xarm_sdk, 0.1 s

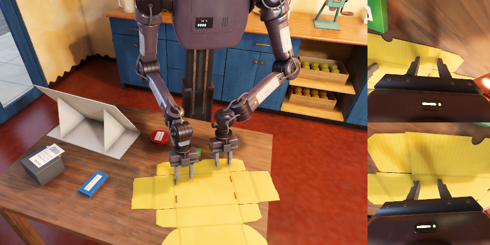R 415 -138 17, 25 2 -97, -10 100 0, 45. L 360 37 17, 26 3 -97, -10 99 0, 45. Base. Camera 1071 -226 844, -77 10 -63, 12 99 1
right.set_servo_cartesian([414.5, -138.1, 17.0, -179.8, 14.4, -174.3])
right.set_gripper_position(346)
left.set_servo_cartesian([360.2, 37.3, 17.2, -180.0, 15.0, -174.1])
left.set_gripper_position(347)
base.move(0.0, 0.0, 0.0)

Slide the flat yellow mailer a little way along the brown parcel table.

right.set_servo_cartesian([412.7, -135.8, 11.5, -180.0, 14.1, -174.4])
right.set_gripper_position(348)
left.set_servo_cartesian([342.1, 36.2, 11.7, -180.0, 14.0, -174.5])
left.set_gripper_position(348)
base.move(0.1, 0.0, 0.0)
